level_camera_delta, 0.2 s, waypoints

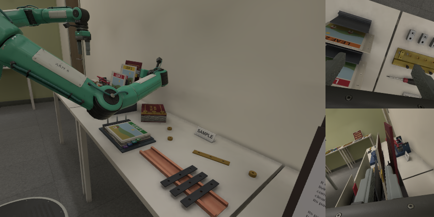R -131 126 1050, -62 0 78, 76 22 61, 18. L -484 32 1113, 0 100 0, -71 0 71, 110. Base. Camera 395, 2 31 95, 100 -6 0

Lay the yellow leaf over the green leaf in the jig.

R486499517501500500500 L500500500500500500500 B500500500
